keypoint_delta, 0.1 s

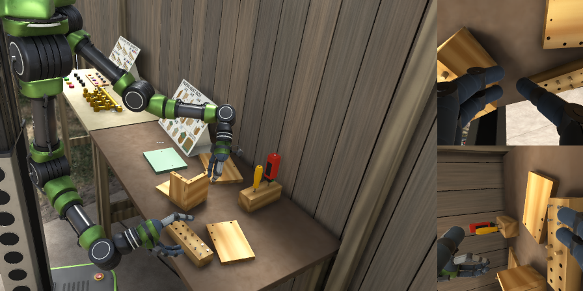R -24 768 812, 86 31 41, -24 95 -22, 96, tips 0 -57 145, 12 56 146, -12 56 147. L 62 749 1116, -17 98 -9, 18 -6 -98, 12, tips 0 15 145, 12 -14 146, -12 -14 147. Base. Camera 1781, 5 48 88, 99 -11 0

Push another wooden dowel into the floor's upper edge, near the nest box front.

R500500499501496501499505499t500499500i500501500m500501500 L468533438514503512510501502t500500500i500500500m500500500 B500500500
